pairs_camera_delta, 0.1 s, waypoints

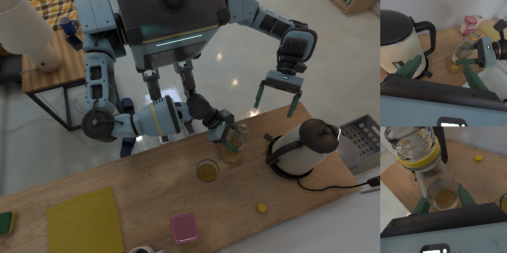R 173 55 753, 71 58 41, -41 80 -43, 60. L 284 -59 710, -29 95 11, -94 -31 15, 102. Camera 792, 2 -45 -89

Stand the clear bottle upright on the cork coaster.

R: position x=+0 y=-1 z=-1 rotation rx=-0.1 ry=+0.1 rz=+0.0 grip=-10 | L: position x=+0 y=-1 z=+0 rotation rx=-0.2 ry=+0.1 rz=+0.2
